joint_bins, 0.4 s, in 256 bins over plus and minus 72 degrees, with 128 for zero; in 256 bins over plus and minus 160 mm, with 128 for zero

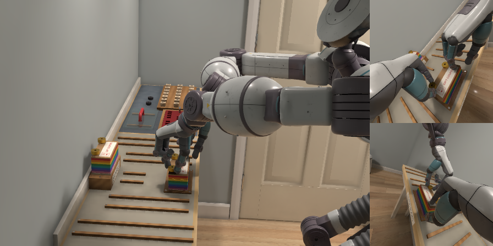R joints 118 38 -87 123 53 -47 43, 643 118 69, 13 25 -96, 55 78 28, 17, tips 22 32 153, 23 84 155, 9 54 93. L joints -18 117 47 119 87 -37 23, 694 232 78, 0 -3 -100, -82 57 -2, 8, tips 20 -37 153, 25 -77 155, 8 -56 97. Torso joints 284. Base. Camera 616 1489 681, 3 -94 -35, -100 -5 4

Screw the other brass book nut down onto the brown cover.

128 128 128 128 128 128 128 34 128 128 128 128 128 128 128 128 128 128 128 128 128 128 128 128 0 124 124 129 133 131 128 128 128 128 128 128 128 128
